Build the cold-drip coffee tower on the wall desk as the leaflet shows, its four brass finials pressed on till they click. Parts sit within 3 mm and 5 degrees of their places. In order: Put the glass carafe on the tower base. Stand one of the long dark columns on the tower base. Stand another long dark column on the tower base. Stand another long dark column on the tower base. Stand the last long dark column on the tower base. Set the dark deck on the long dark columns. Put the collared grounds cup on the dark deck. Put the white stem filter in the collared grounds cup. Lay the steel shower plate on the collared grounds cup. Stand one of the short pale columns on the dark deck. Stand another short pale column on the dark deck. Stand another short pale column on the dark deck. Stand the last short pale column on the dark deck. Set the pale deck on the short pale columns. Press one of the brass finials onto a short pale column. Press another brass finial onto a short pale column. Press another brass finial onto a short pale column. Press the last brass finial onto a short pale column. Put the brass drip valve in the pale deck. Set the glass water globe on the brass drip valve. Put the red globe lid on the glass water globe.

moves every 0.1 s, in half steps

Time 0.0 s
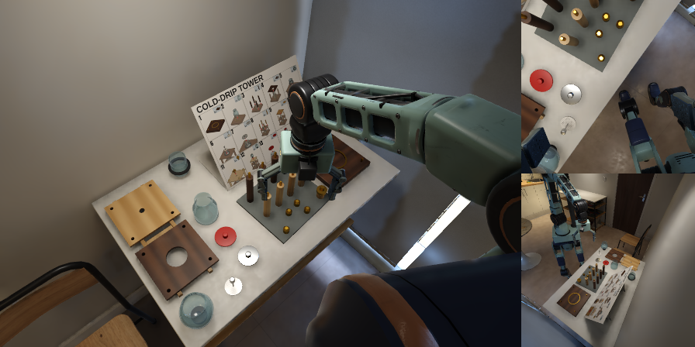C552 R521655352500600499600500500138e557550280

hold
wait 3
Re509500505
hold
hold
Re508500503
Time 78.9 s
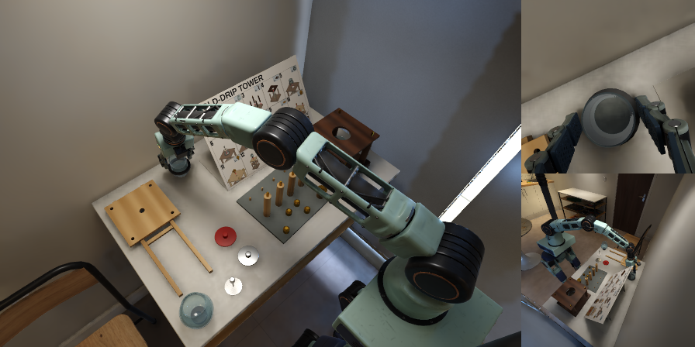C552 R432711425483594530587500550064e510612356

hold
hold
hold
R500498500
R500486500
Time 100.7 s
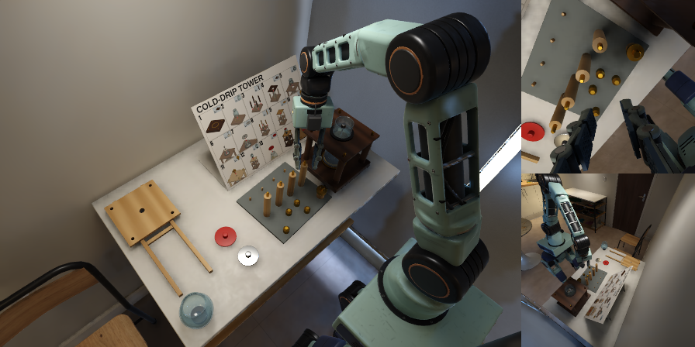C552 R531677393500597475600500500034e554560342

R433538421496500502500
R433538421494500502500
R434540423494500500500
R434542423
R434544423496500502500
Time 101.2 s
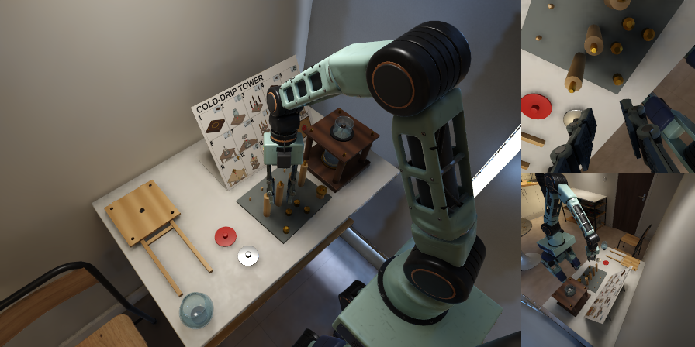C552 R512688371501596471600499500034e548561338

R437546424494500502500
R437548426
R437552426496500500500
R443554430496500500500e451526496
R451554444496500502500e454528499
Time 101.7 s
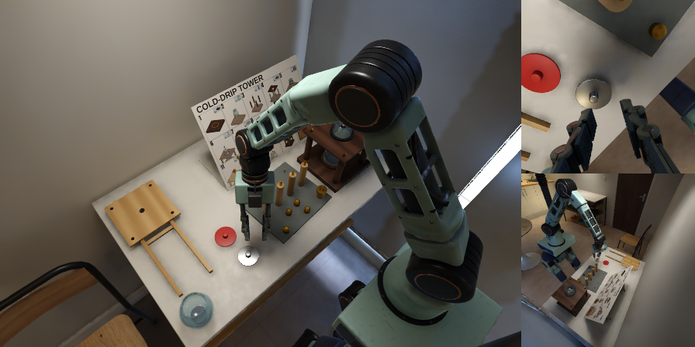C552 R496703351501595467600499500034e536566336

R464548461497500503500e463526504
R480538478
R491526489
R497512497498502501500
R500502500
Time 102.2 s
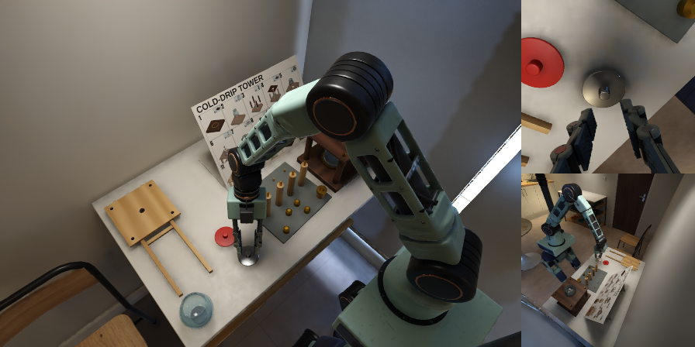C552 R492710347500594466600500499034e529571338

R501500502500500500500
hold
R500504500
R501514502
R501526502
R499534503501498502500
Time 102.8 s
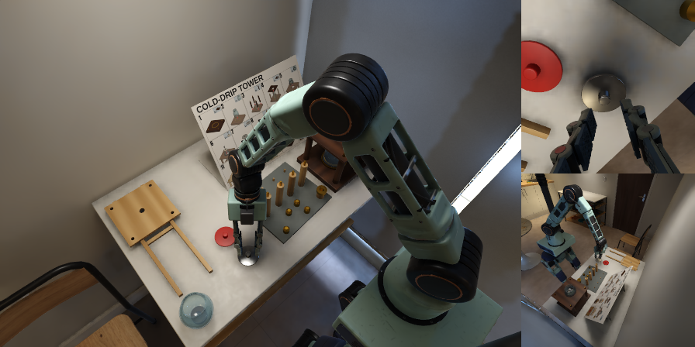C552 R492713347500594466600499500034e528573339

R498532501
R500524500
R500516500
R500510500
hold
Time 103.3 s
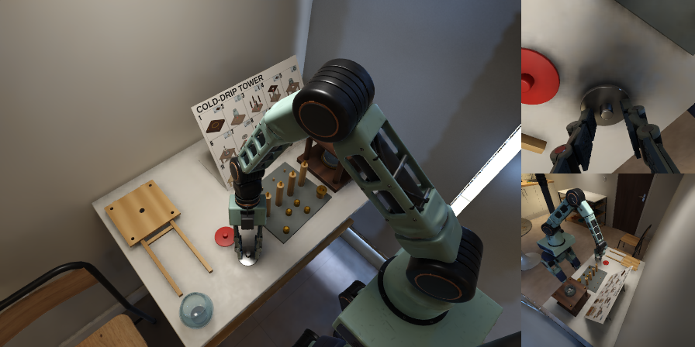C552 R492719347500594466600500501034e525577342

hold
R500502500500500500490
R500502500500500500490
R500502500500500500478
R500502500
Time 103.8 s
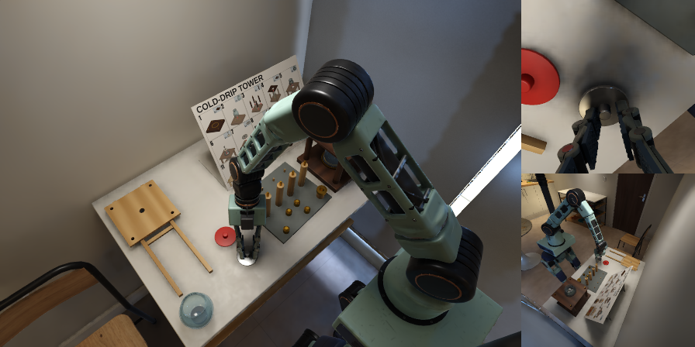C552 R492719347500594466600500500018e525577342

hold
hold
R500494500
R500480500500500500494
R503464503
